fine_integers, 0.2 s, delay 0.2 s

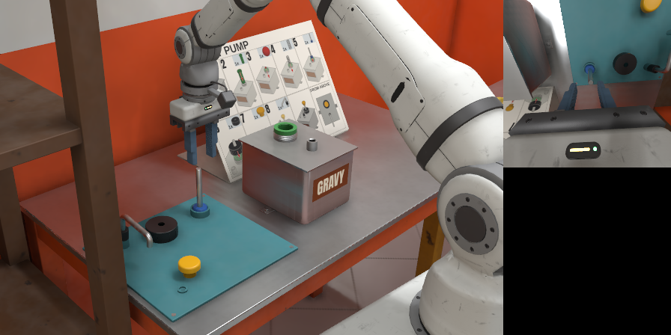R 718 -52 902, 1 0 -100, -9 100 0, 38. Base. Camera -231 582 1480, 69 -55 -47, -62 -78 1
71786,-5152,90156,-1423,31323,-63,3762,0,0,0

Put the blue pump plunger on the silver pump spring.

71897,-4296,89845,-1414,31305,-13,3762,-1,0,0
